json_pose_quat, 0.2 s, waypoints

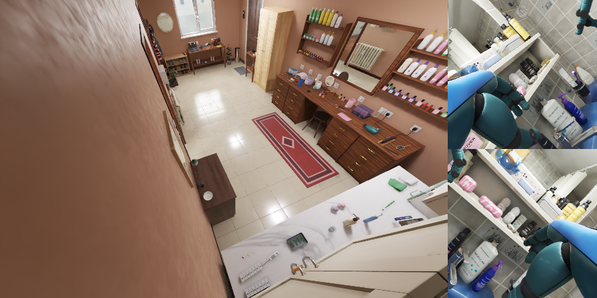R 552 -121 285, 51 18 -84, 79 29 54, 86, tips 15 -12 123, 18 105 124, 5 72 117. L 552 120 286, 51 -19 -84, -79 28 -54, 33, tips 15 -23 124, 21 -71 125, 4 -71 125. Base. Camera 1306 1716 1570, -62 -11 -77, -9 99 -6
{"right": {"position": [0.552, -0.121, 0.285], "rotation": [0.162, 0.551, 0.785, 0.231], "gripper": 0.086, "thumb": [0.015, -0.012, 0.123], "index": [0.018, 0.105, 0.124], "middle": [0.005, 0.072, 0.117]}, "left": {"position": [0.552, 0.120, 0.286], "rotation": [0.162, -0.551, 0.785, -0.233], "gripper": 0.033, "thumb": [0.015, -0.023, 0.124], "index": [0.021, -0.071, 0.125], "middle": [0.004, -0.071, 0.125]}, "base": [0.000, 0.000, 0.000]}

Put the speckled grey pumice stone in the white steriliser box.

{"right": {"position": [0.552, -0.121, 0.286], "gripper": 0.072, "index": [0.015, 0.106, 0.124], "middle": [0.006, 0.044, 0.075]}, "left": {"rotation": [0.163, -0.551, 0.785, -0.233]}, "base": [0.000, 0.000, 0.001]}
